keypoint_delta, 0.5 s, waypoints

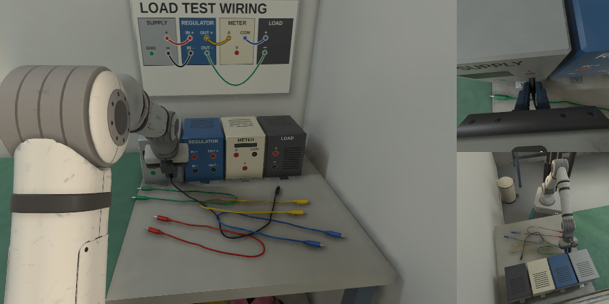R -166 432 721, -6 87 50, 99 0 11, 10. Base. Camera 480, 0 45 89, 100 -1 0

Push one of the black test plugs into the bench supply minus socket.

R500500499490499498514499501 B499500500
